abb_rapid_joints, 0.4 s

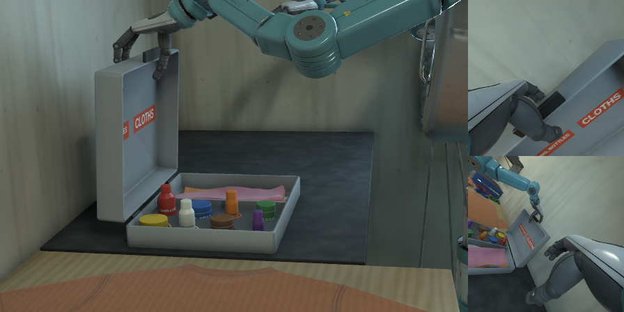R joints 49 42 -37 100 81 -53 -22, 538 -131 334, 24 37 -90, 50 74 44, 80, tips 15 0 125, 21 94 126, 4 95 125. L joints 61 31 -38 77 20 -69 38, 683 311 326, 29 7 -96, -93 -22 -29, 56, tips 16 -13 125, 21 -82 125, 4 -87 125. Torso joints 415. Base. Camera -146 1637 540, 41 -88 -25, -91 -42 -3
T_ROB_R: MoveAbsJ [49.4,41.6,-36.8,100.3,81.3,-53.1,-21.5], vmax, fine, tool0;
T_ROB_R: g_MoveTo 79.9;
T_ROB_R: Set_thumb [14.7,-0.4,124.7];
T_ROB_R: Set_index [21.2,94.4,125.6];
T_ROB_R: Set_middle [4.1,94.7,125.4];
T_ROB_L: MoveAbsJ [60.8,31.1,-37.5,77.0,20.1,-68.8,37.9], vmax, fine, tool0;
T_ROB_L: g_MoveTo 55.9;
T_ROB_L: Set_thumb [15.5,-13.5,124.7];
T_ROB_L: Set_index [21.1,-81.9,125.3];
T_ROB_L: Set_middle [4.5,-86.9,125.3];
Set_torso [415.0];
Set_base [0.0,0.0,0.0];

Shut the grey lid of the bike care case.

T_ROB_R: MoveAbsJ [49.4,41.6,-36.8,100.4,81.2,-53.1,-21.5], vmax, fine, tool0;
T_ROB_R: g_MoveTo 80.0;
T_ROB_R: Set_thumb [14.8,-0.4,124.8];
T_ROB_R: Set_index [21.3,94.9,125.7];
T_ROB_R: Set_middle [3.3,95.0,125.1];
T_ROB_L: MoveAbsJ [55.5,35.3,-36.1,90.9,19.3,-75.2,42.3], vmax, fine, tool0;
T_ROB_L: g_MoveTo 64.8;
T_ROB_L: Set_thumb [15.4,-8.0,124.8];
T_ROB_L: Set_index [21.1,-87.9,125.3];
T_ROB_L: Set_middle [4.5,-85.9,125.3];
Set_base [0.0,0.1,0.0];
